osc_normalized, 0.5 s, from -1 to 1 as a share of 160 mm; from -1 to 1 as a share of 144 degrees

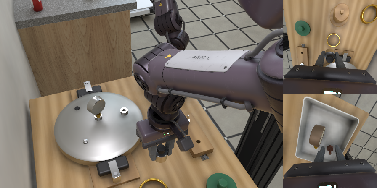R 249 -167 28, 1 0 -100, -75 -67 0, 34. L 358 235 182, 0 0 -100, 96 29 0, 33. Base. Camera 437 628 779, -6 -71 -70, -100 8 0

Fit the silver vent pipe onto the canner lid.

[-0.002, -0.005, 0.154, 0.000, 0.000, 0.000, 0.39, 0.000, 0.000, 0.000, 0.000, 0.000, 0.000, 1.00, 0.000, 0.000, 0.000]
